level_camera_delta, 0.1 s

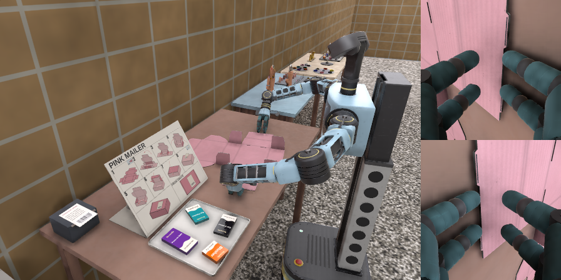R 293 766 1606, -23 69 -68, -22 -72 -66, 18, tips 19 -17 131, 19 18 131, -19 18 131, -19 -17 131. L 110 765 1058, 24 69 68, -22 72 -66, 20, tips 19 18 131, 19 -18 131, -19 -18 131, -19 17 131. Base. Camera 789, -1 46 89, 100 2 0

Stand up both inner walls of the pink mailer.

R500501498500500500502t500499500i500500500m500500500r500499500 L501501501500500500501t500501500i500500500m500500500r500501500 B500500500
